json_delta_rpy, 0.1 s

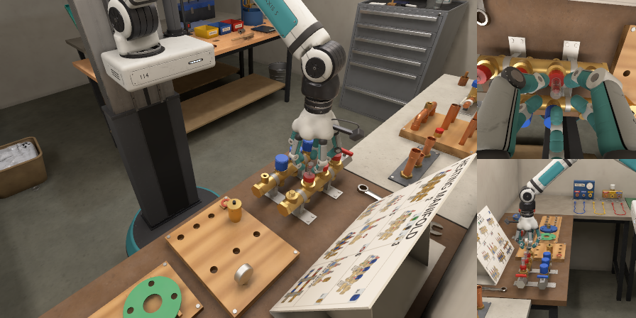R 663 149 140, 1 0 -100, -72 -70 -1, 41, tips 0 -28 147, 27 -8 146, 17 23 146, -16 23 147, -27 -9 146. Base. Camera 997 -326 585, -64 47 -61, 62 78 -5

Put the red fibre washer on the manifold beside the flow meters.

{"arm": {"position": {"x": -1.0, "y": -2.4, "z": 5.7}, "rotation": {"roll": 0.0, "pitch": -1.5, "yaw": 3.7}}}
